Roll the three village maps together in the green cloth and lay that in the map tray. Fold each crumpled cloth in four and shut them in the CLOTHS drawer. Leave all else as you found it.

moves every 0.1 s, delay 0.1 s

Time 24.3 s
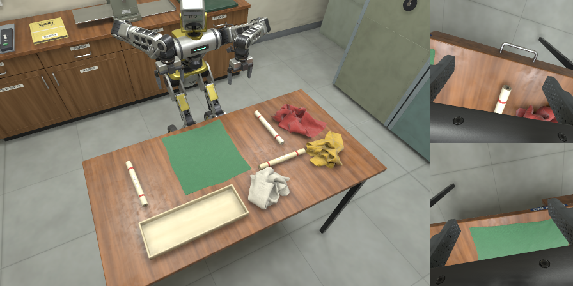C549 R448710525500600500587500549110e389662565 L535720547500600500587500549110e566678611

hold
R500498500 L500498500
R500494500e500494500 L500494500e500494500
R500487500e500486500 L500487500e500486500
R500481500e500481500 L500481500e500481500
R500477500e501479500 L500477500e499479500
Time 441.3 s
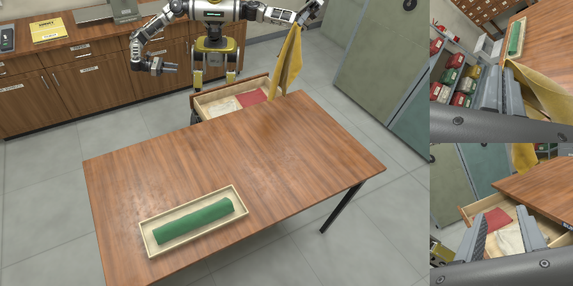C549 R453712561600509498498500400037e387710633 L590637530445532423467576555001e623674619

R499500500 L476500487500505500500 B501501524
L476500487500504500500 B501501524
L476500488500504500500 B502500524
R499500500 L475500488500505500500 B502499524
L475500487500505500500 B502500523
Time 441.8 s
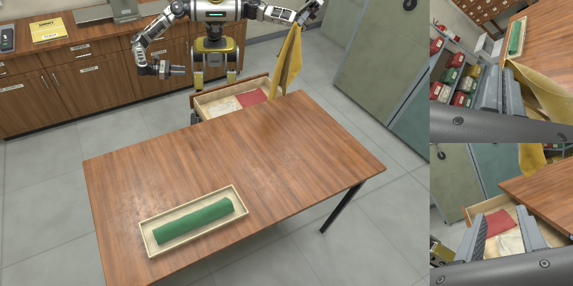C549 R464711556599509507507500400037e391710621 L590637530446532422466576555001e622673620

L476499488499505500500 B501500523
L478500488499505500500 B501500523
R499500500 L478500488500505500500 B502500523
R499500500 L477500488501504500500 B502500522
R499500500 L478500488500504500500 B501500521
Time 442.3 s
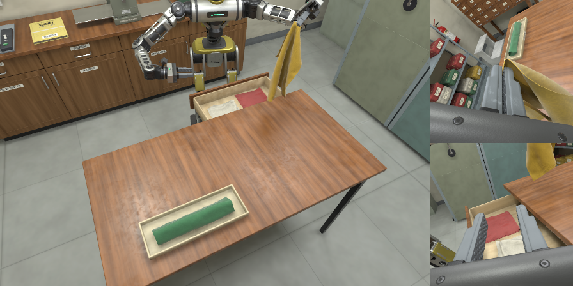C549 R474711552598509516516500401037e395710611 L589636530445532423467577555001e621672621

R499500501500501500500 L478499489500505500500 B501500521
L478500489500505500500 B502500521
L479501489500504500500 B502500521
R499500499 L480500489500504500500 B501500520
L480499490500504500500 B501500519
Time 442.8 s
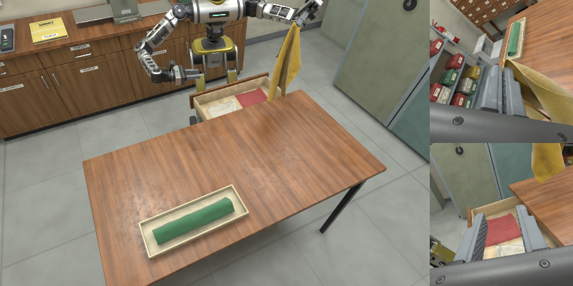C549 R483712549597509523523500403037e400710602 L589637529445532423467577555001e619671622

L479500490500504500500 B501500518
R499500500 L480500489500504500500 B501500518
L482500490500504500500 B501500518
R499500501 L482499492500503500500 B501500517
R499500500 L483500491500503500500 B501500516
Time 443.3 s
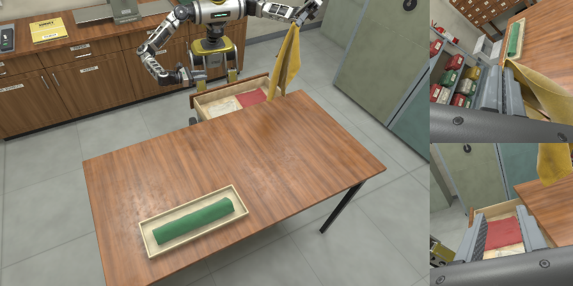C549 R491711547595509530530500405037e405710594 L588637529445532423468577556001e617669623

R498500500500501500500 L483500491500504500500 B502500516
L484500491500503501500 B502500516
L485500492500503500500 B501500515
R499500500 L485500492500503500500 B500500514
R498500500 L484500493500503500500 B501500513
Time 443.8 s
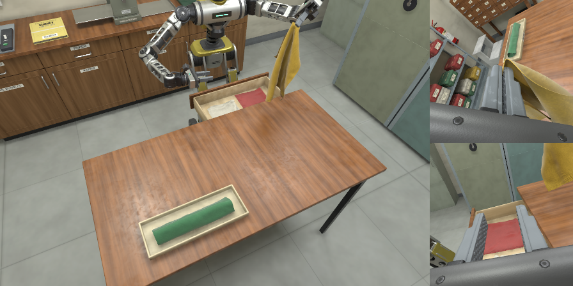C549 R498711546593509535535500406037e409710588 L588637528445532423468576556001e615668624

R498500500 L485500493500503500500 B501500512
R498500500 L487500493500503500500 B501500511
R498500500500501500500 L488500494500503500500 B501500511
L489500494500502500500 B501500511
R499500500 L489500494500502500500 B500500510
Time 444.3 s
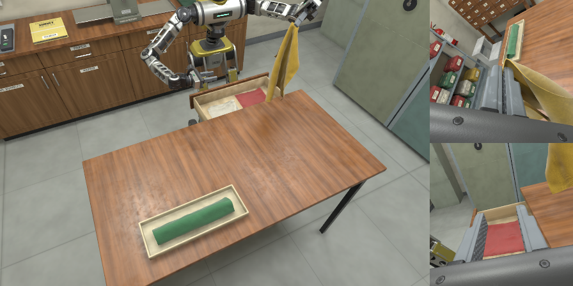C549 R503711546592509539539500408037e412709584 L587637528444532424468577556001e613666624

L490500495500502500500 B500500508
R498500501 L490499496500502500500 B501500507
L491500495500502500500 B501500507
R499500500 L492501495 B500500507
R499500500500501500500 L493500497500501500500 B500500506
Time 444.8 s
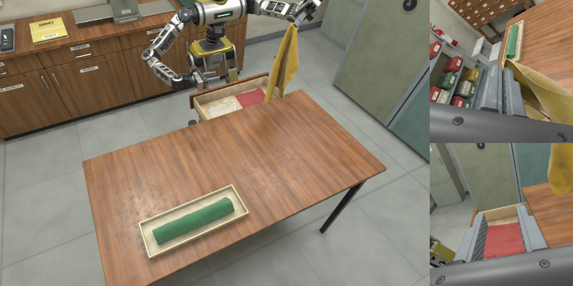C549 R506712545591509541542500409037e415709581 L586637527443532424468577556001e611665624

R498500500 L494499498500501500500 B500500505
L494500496500502500500 B500500504
R498500500 L495500497 B501500503
L496500498
R498500500 L497500498 B500500501
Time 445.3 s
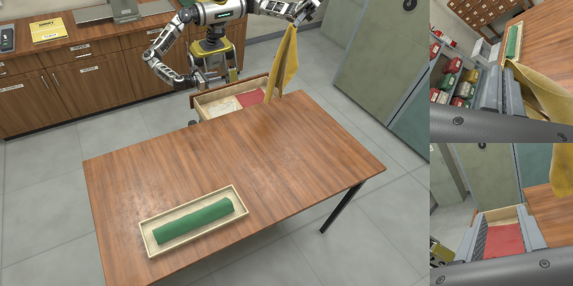C549 R508712545590509542542500409037e415709580 L585637527443532425469577556001e610664624

R498500500500501500500
L501500504 B501500501
L501500506 B504500500
R499500499 L498501507 B508500500
L495501508 B511500500
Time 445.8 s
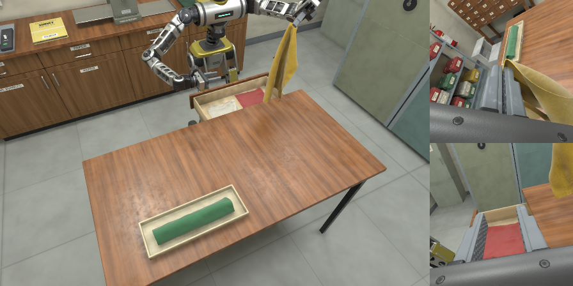C549 R508711545590509542542500409037e415709580 L585636527443532424469577556001e611665624

L494500510 B512500500
L495500511 B513500500
L495500511 B512500500
L496500509 B510500500
L496499507 B508500500
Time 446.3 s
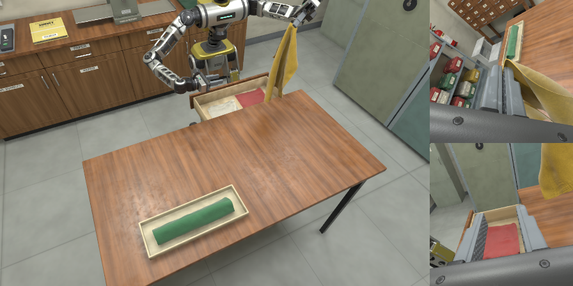C549 R510712539590509542542500409037e418708574 L585637527443532424468577556001e617668622

L498499505 B505500500
hold
hold
hold
hold
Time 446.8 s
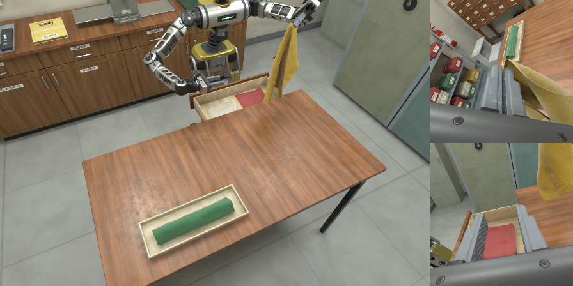C549 R511711537590509542542500409037e419708572 L585637527443532424469577556001e619669621

hold
hold
hold
hold
hold
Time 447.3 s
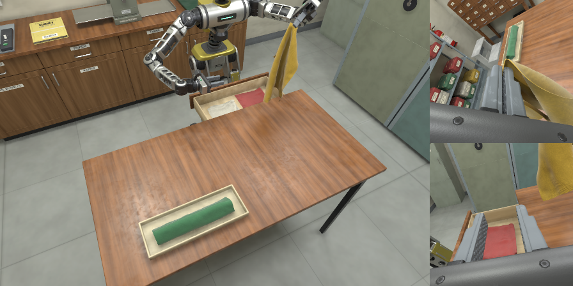C549 R511711537590509542542500409037e419708572 L585637527443532424469577556001e619669621

hold
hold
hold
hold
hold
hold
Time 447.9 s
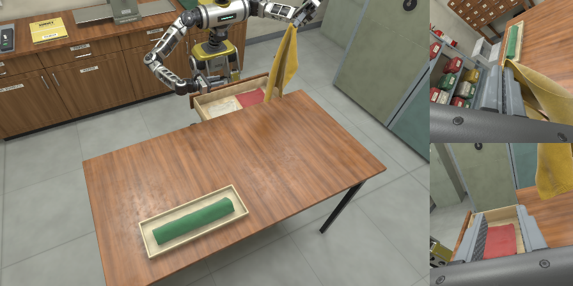C549 R511711537590509542542500409037e419708572 L585637527443532424469577556001e619669621

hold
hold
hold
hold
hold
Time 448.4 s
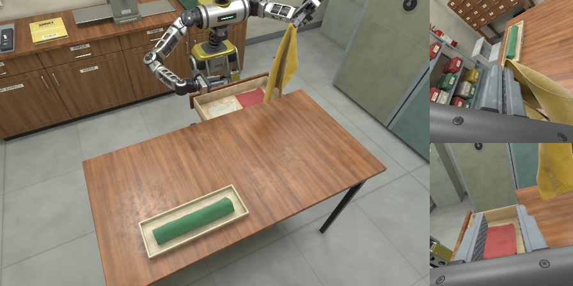C549 R511711537590509542542500409037e419708572 L585637527443532424469577556001e619669621

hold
R509496507501504497500
R519492514501507494500
R526490519502510491500
R530487521503512490500
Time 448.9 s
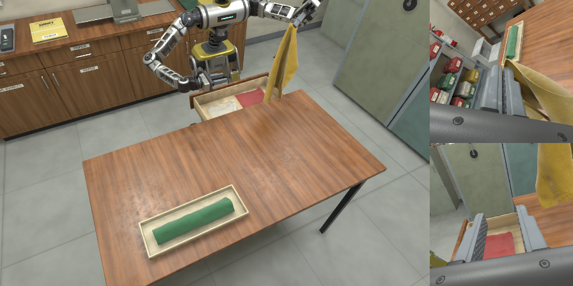C549 R517709541594503535535499406037e417710574 L585637527443532424469577556001e619669621

R532486523503513489500
R533486524502514488500
R531487523502513489500
R528487521502512490500
R523490517502510492500
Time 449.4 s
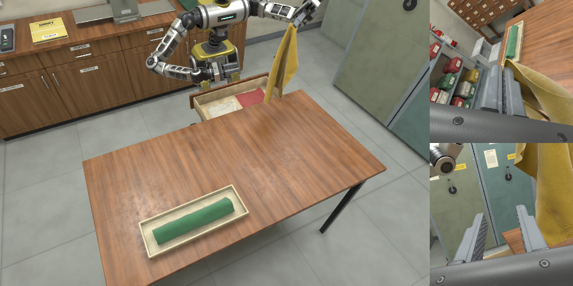C549 R534702553598482511511498401037e418720582 L585637527443532424469577556001e619669621

R516493512502507494500
R509496507501504497500
hold
hold
hold
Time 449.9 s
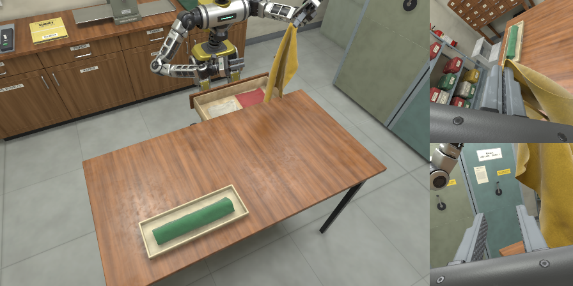C549 R540699558597474502502500400037e422726585 L585637527443532424469577556001e619668621

hold
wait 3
R507491496500502495500
R514482492500504491500
R516480491500504490500
R514482492500504491500
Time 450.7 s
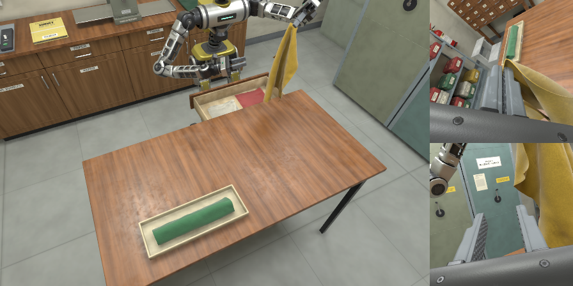C549 R543695556595468499499500400037e427730586 L585637527443532424469577556001e619669621

R508489495500503494500
hold
hold
hold
hold
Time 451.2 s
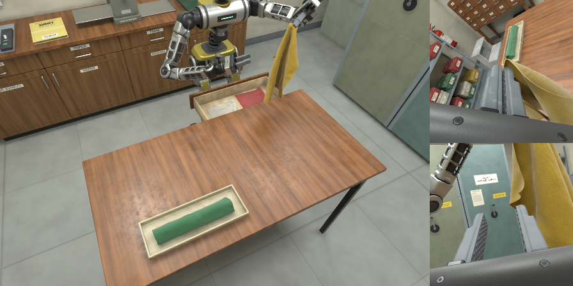C549 R547690554591459495495500400037e435735586 L585637527443532424469577556001e619668621

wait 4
R512497495500503502500
R524494490501506504500
R532493486501507506500
R534493485501508507500
R529493486501507506500
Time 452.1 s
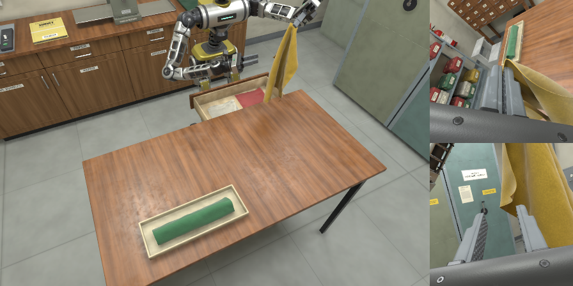C549 R558688549593466487487500401037e440730577 L585637527443532424469577556001e619669621

R523495488500506505500
R513497493
hold
hold
hold
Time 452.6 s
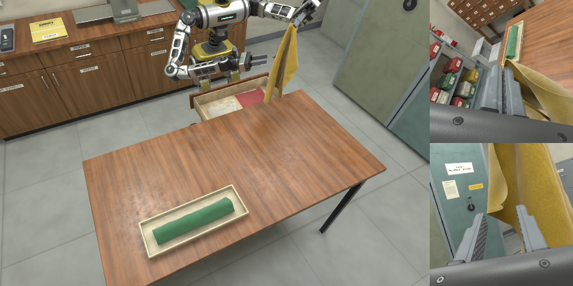C549 R566686545594471481480500402037e446720565 L585637527443532424469577556001e619669621

hold
R505499499500500500503
R510497497500500500505
R513495495
R514495495
R515495496
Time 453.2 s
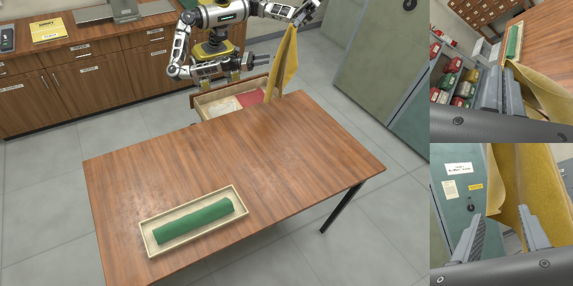C549 R570684544594471481480500402042e449718563 L585637527443532424469577556001e619669621

R516495497
R515495497
R512496497
R506497498
R502500500
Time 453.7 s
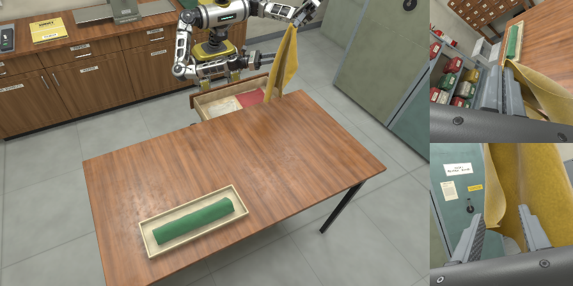C549 R578682542594471481480500402042e457716560 L585637527443532424469577556001e619668621

hold
R500500500500500500486
hold
hold
hold
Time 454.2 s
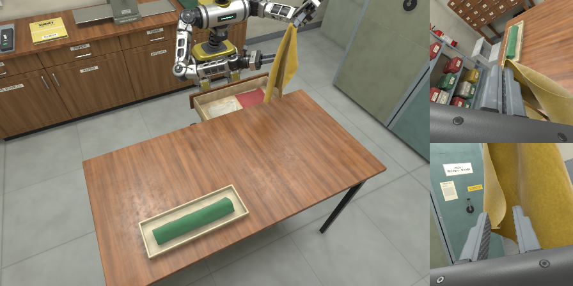C549 R579682542594471481480500402028e457716560 L585637527443532424469577556001e619669621

R500500500500500500486
hold
R500500500500500500486
hold
hold
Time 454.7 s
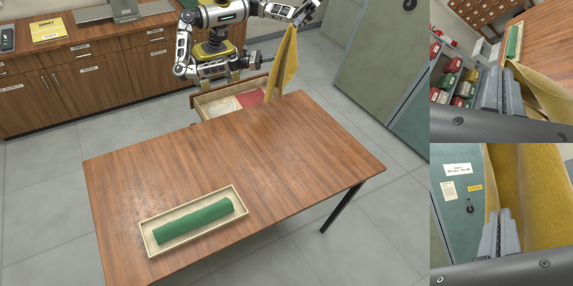C549 R579682542594471481480500402002e457716560 L585637527443532424469577556001e619669621

hold
hold
hold
hold
hold
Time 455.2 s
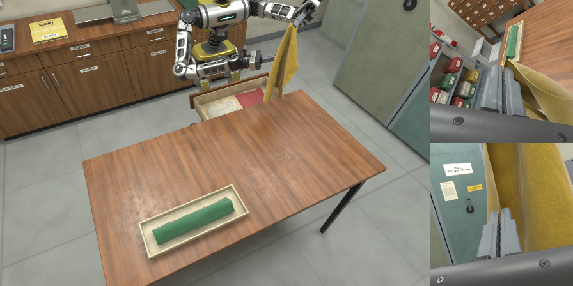C549 R579682542594471481480500402002e457716560 L585637527443532424469577556001e619669621

hold
hold
hold
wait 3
R497497499500497503500 L503500503502500501500
R493494497500493506500 L505500507504500502500
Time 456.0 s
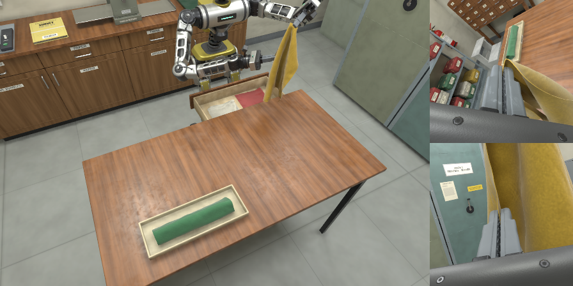C549 R579682542594471481480500402002e457716560 L585637527443532424469577556001e619669621

R490493495499491507500 L507500509505501502500
R489493494499490508500 L508501510506501502500
R488491494499488510500 L510501511506501503500
R487490494499487511500 L510500512507501503500
R486490493499487511500 L511501513508501503500
